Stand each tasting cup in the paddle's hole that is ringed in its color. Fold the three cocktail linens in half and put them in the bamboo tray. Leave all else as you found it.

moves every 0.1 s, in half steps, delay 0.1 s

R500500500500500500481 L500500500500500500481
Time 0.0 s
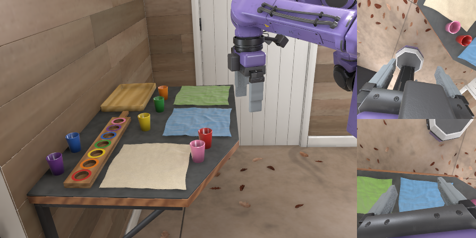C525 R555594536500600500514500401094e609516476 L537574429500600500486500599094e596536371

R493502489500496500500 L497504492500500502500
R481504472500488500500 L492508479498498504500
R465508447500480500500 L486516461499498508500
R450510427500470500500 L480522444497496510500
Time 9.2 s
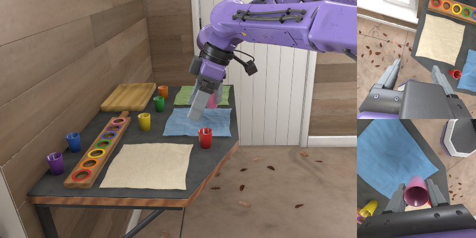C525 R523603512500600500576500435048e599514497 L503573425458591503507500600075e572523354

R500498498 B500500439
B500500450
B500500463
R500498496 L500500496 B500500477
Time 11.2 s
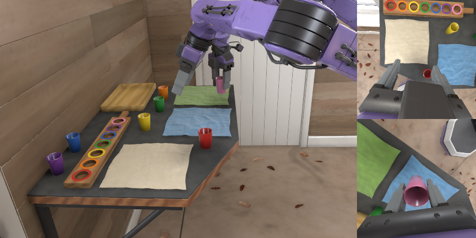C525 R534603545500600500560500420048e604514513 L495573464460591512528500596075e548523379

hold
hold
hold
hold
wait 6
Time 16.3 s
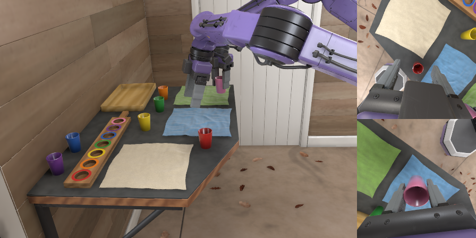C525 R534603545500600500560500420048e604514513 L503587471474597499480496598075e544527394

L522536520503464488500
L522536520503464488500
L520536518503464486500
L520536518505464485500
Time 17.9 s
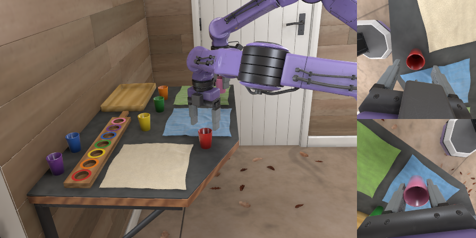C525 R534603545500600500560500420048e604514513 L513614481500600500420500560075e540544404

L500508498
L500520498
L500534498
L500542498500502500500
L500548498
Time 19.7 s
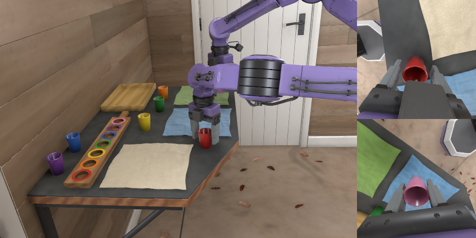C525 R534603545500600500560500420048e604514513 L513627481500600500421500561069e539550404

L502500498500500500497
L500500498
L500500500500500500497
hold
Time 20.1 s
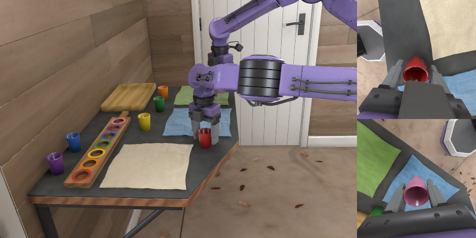C525 R534603545500600500560500420048e604514513 L513627481500600500421500561063e539550404

L500500500500500500497
hold
L500498500500500500497
hold
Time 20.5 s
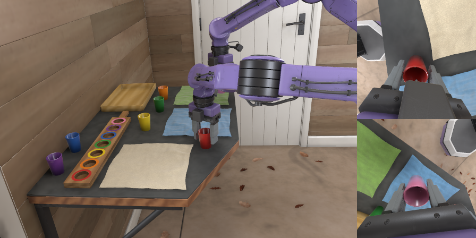C525 R534603545500600500560500420048e604514513 L513627481500600500421500561057e539550404

L500498500500500500497
hold
L500500500500500500497
hold
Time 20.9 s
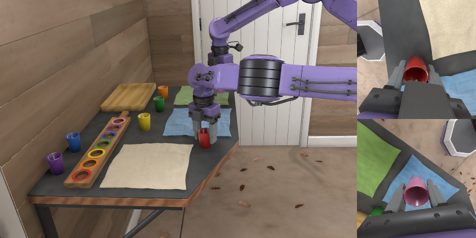C525 R534603545500600500560500420048e604514513 L513627481500600500421500561051e539550404

L500500500500500500497
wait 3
L502480500
L500456498
L495424488
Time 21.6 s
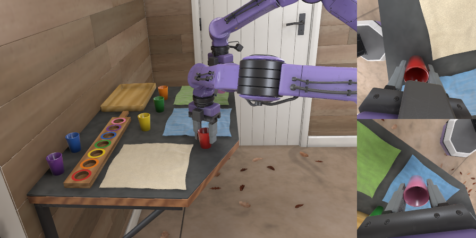C525 R534603545500600500560500420048e604514513 L513627481500600500421500561049e539550404

L489410473
L476422444
L464444421
L454468404500502500500
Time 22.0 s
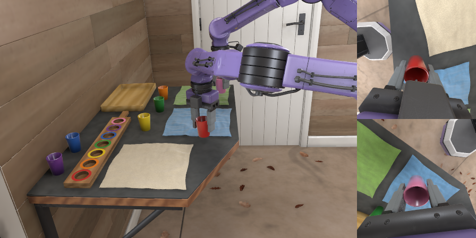C525 R534603545500600500560500420048e604514513 L511613477500600500421500561049e540543399

L452478398
L451480396500504498500
L451480396
L453480396
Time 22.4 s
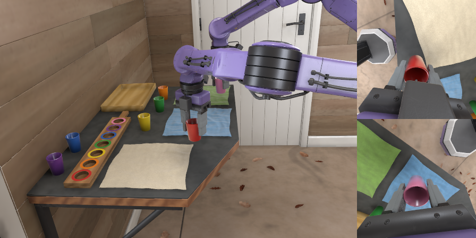C525 R533603545500600500560500420048e604514513 L503608460500600501421500562049e540540385

L454482398498502500500
L454482404
L459484414
L467486429500502500500
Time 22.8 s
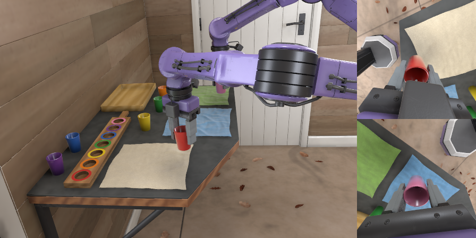C525 R534603545500600500560500420048e604514513 L494605442500600500422500563049e542538374

L476490446
L485494469
hold
hold
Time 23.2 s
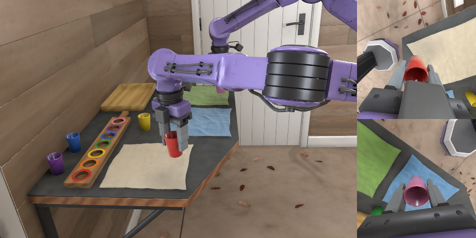C525 R534603545500600500560500420048e604514513 L489603432500600501423500564049e544538368

hold
hold
hold
B500500497
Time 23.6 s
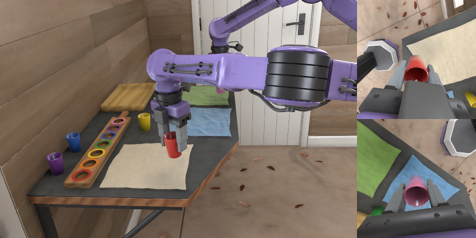C525 R534603545500600500560500420048e604514513 L489603431500600500423500564049e544538368

B500500488
B499500475
R502500504 B498500461
L503498506 B498500448
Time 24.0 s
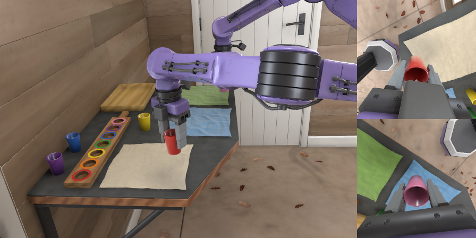C525 R538603549500600500557500418048e606514515 L489603438501600501426500567049e542538372

B498500438
R504500504 B498500430
L500498502 B497500425
B497500421
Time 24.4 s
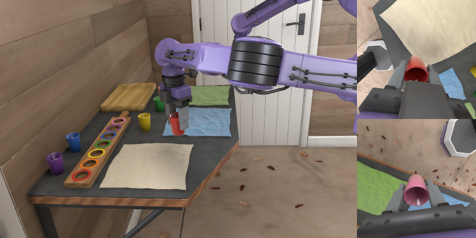C525 R561603568500600500541500409047e620514521 L492603468501600500439500579049e533538391

L502498502500502502500 B497500419
B497500420
B497500424
L500500498500500500500 B497500431
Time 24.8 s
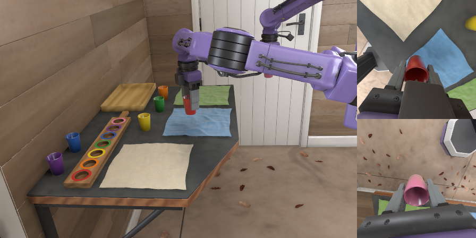C525 R594603585499600500519500402047e641514525 L504603503500600500460500591049e526538419

B498500439
B498500449
R498498498 B498500461
L498500496 B499500474
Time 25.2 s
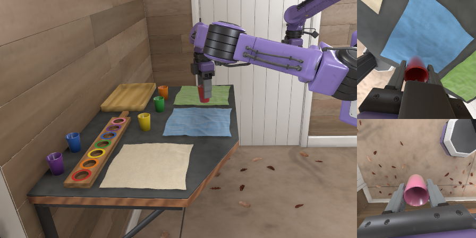C525 R618603592499600500504500400047e657514526 L516603524500600500474500597049e525538441

R496498498 B500500487
R494498499 L495498494
B500500499
R498498498 B500500498
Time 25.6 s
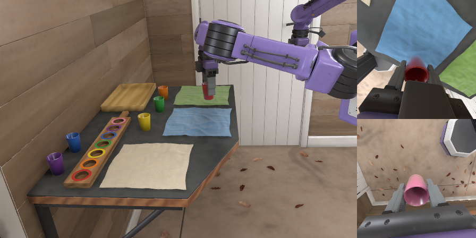C525 R625603593499600500499500400047e662514525 L521603530500600500479500598049e525538447

B499500495
B499500493
B500500491
L502500500 B500500490
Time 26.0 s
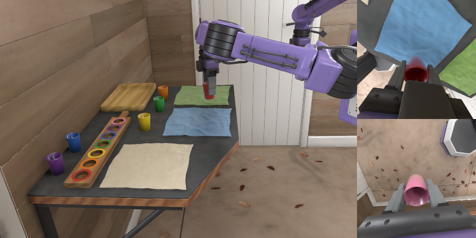C525 R627603593500600500498500400047e663514525 L522603532500600500480500598049e526538448

B500500489
B499500488
B499500486
B499500485
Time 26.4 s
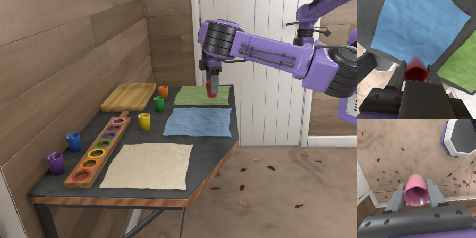C525 R631603594500600500495500400047e665514524 L525603535500600500483500599049e526538452

B500500484
B500500484
B499500483
B499500482
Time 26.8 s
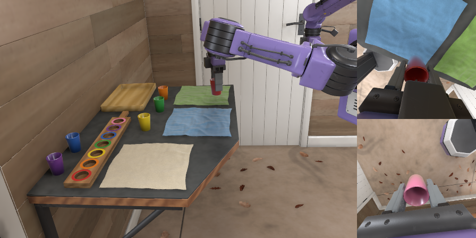C525 R640603594500600500490500401047e669514524 L530603542500600500488500599049e527538457

L500498498500498500500 B499500481
B500500481
B499500482
B499500482
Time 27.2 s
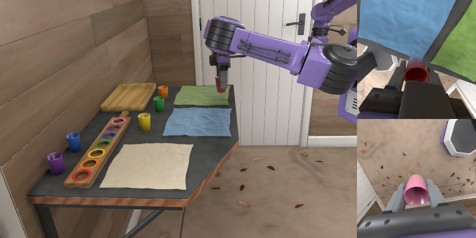C525 R648603595499600500485500401047e674514522 L536603548500600500492500600049e528538464

B499500481
B500500481
L502498500 B500500482
B499500483
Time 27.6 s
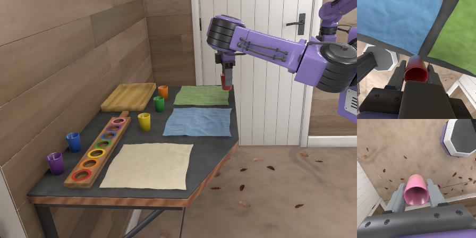C525 R657603594499600500479500402047e679514521 L542603554500600500498500600049e530538470

B499500483
B499500484
B500500485
B500500486
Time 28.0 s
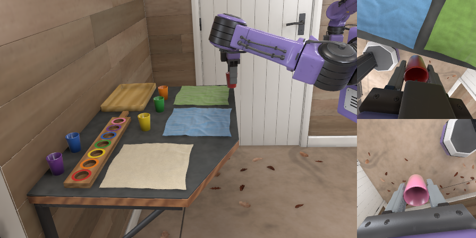C525 R664603594499600500475500403047e683514520 L548603558500600500502500600049e532538476

B500500487
B499500489
B499500490
B499500491
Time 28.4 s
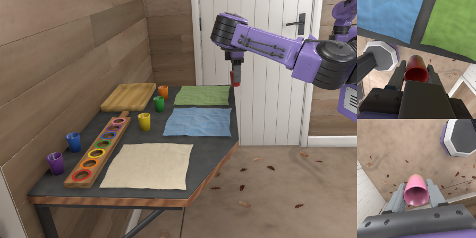C525 R670603594499600500471500404047e686514518 L552603562500600500506500600049e533538480

B500500493
B500500495
B500500496
hold
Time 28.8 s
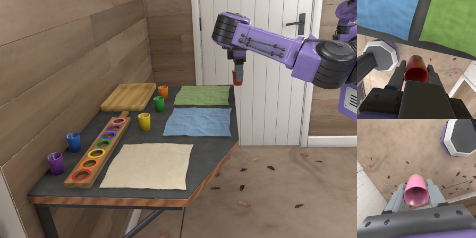C525 R673603593499600500470500405047e688514518 L555603564500600500508500600049e534538483

hold
hold
hold
hold
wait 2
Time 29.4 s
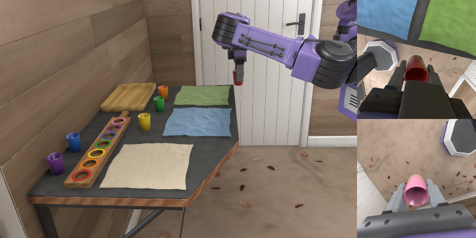C525 R673603593500600500469500405047e688514517 L555603564500600500508500600049e535538483

hold
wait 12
B496500506
B486500520
L498498496 B474499539
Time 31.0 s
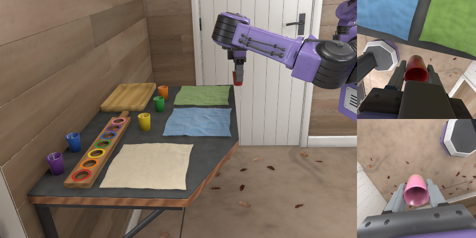C525 R672603593499600500470500405047e688514517 L554603563500600500507500600049e535538482

R495494490 B464498556
L495494486 B457497566
R495494492 L497496490 B455497568
B457498563
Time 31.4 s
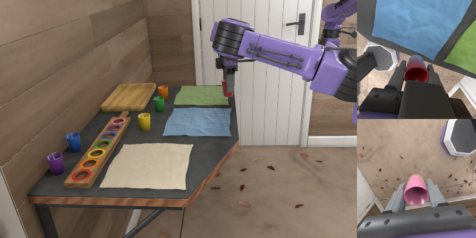C525 R649603578500600500486500401047e679514508 L538603529500600500491500600049e532538452

B463498554
B472499541
L503500506 B484499524
R500502504 L501502506 B495500504
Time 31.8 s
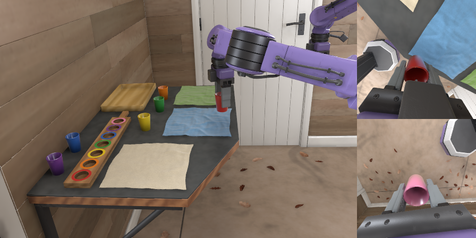C525 R633602562500600500500500400047e671514496 L530603497500600501477499597049e535538416

R503504508 L501504512 B500500491
B501500479
B500500468
R506496497 L506496497 B500500457
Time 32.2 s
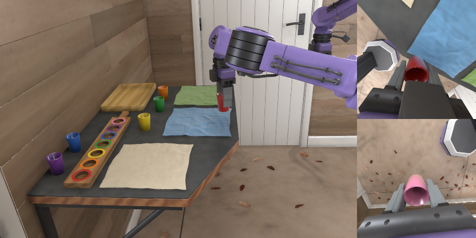C525 R636603563500600500498500400047e673514495 L532603501500600500479500598049e536538417

B500500448
R504500500 B500500440
L502500504 B500500432
R504502502 B500500426
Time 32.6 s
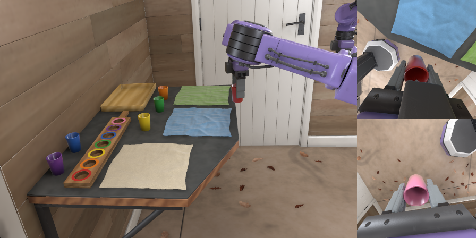C525 R663603565500600500482500402047e685514493 L549603522500600500495500600049e539538436

R504498500 B500500421
L502496500 B500500418
B500500416
B500500415
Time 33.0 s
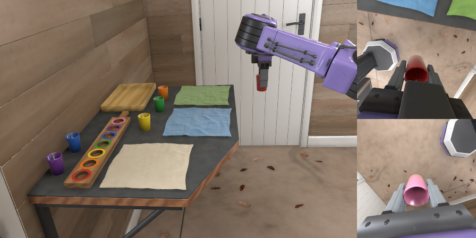C525 R699603562500600500460500408047e704514486 L579603545500600500518500598049e549538463

L500500500 B500500417
B500500419
B500500424
B500500430
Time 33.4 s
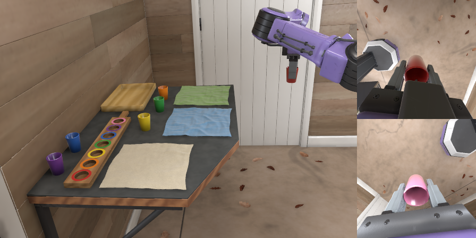C525 R735603549499600500440500420047e722514475 L614603562500600500540500592049e565538489

B500500437
L498500498 B500500445
B500500454
R498498500 L496498498 B500500465
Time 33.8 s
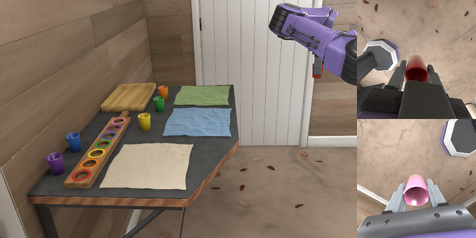C525 R759603535499600500427500432047e733514463 L641603568500600500556500583049e582538506

R496498500 B500500476
B500500487
R494500503 L494500501 B500500497
L496500500 B503500505
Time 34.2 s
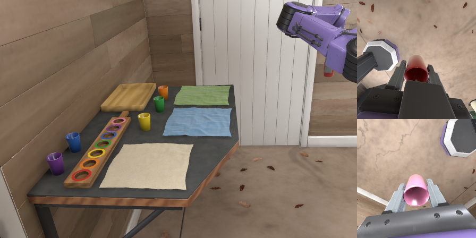C525 R766603529499600500423500437047e737514458 L651603569500600500561500580049e590538512

B506500512
B510500518
B514500524
L498502500 B518500529
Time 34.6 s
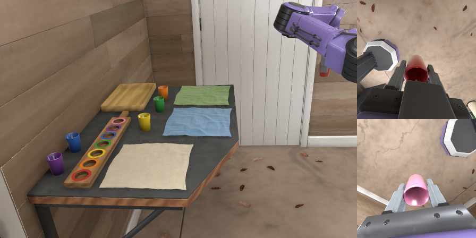C525 R762603535500600500425500434047e737514462 L646603571500600500558500582049e588538512

R498500502 B521500535
B524500541
B527501546
L498500500 B530501552
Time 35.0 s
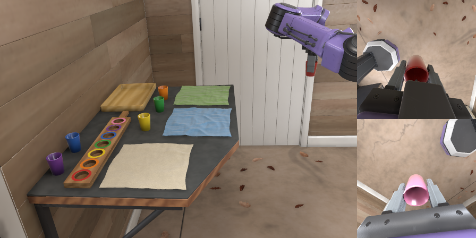C525 R752603553500600500432500427047e734514476 L633603577500600500549500587049e581538512

B533501556
B536502560
B538502566
L498500500 B541503570
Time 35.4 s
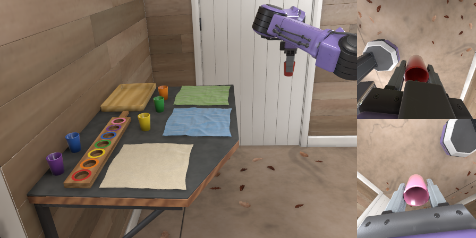C525 R732603578499600500445500417047e727514498 L610603582500600500535500594049e570538511

R496498500 B543503573
B546503576
B547503578
B549504582
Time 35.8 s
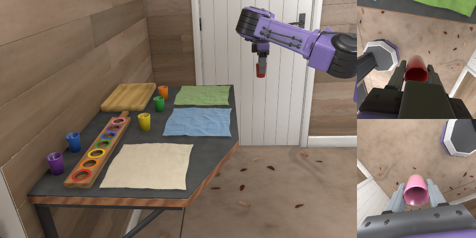C525 R699603606499600500463500407047e712514526 L580603584500600500515500599049e556538506

B551504586
B552505587
L496500498 B553505588
B554505589
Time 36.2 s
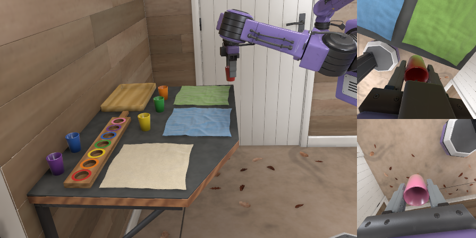C525 R655603628499600500487500401047e688514553 L544603578500600500490500599049e541538497

B555505588
B555505589
B554505590
B554505589
